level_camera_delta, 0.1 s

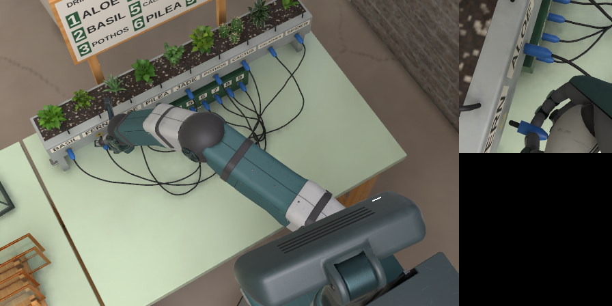R -357 1565 738, -78 61 8, 62 76 19, 2, tips 18 34 106, 20 57 108, 7 45 62. Base. Camera 1684, -1 91 42, 100 1 0

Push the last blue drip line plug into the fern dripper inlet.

R499501504505494502498t501508496i501492496m500500500
